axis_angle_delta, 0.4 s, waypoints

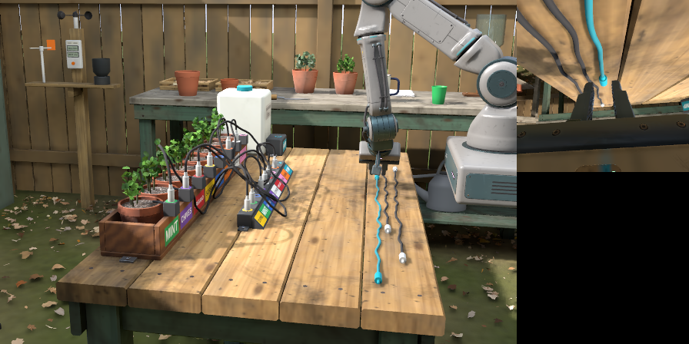R 347 -205 42, 3 -71 -70, 100 4 0, 23. Base. Camera 325 1576 487, 20 -95 -25, -98 -21 1

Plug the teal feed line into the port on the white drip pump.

position: 0.1 -3.8 -1.5; rotation: -0.04 0.00 -1.00 0.5
base: 0.0 0.0 0.0
